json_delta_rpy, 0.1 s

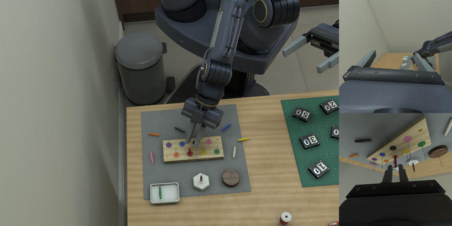R 508 185 66, 65 5 -76, -8 100 0, 17. L 284 374 344, 93 -36 -7, -36 -84 -40, 110. Camera 987 503 1159, -41 -34 -85, -57 82 -5

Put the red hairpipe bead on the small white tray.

{"right": {"position": {"x": 0.6, "y": 0.0, "z": -4.7}, "grip": 0.13}, "left": {"position": {"x": 0.1, "y": 0.0, "z": 0.0}}}
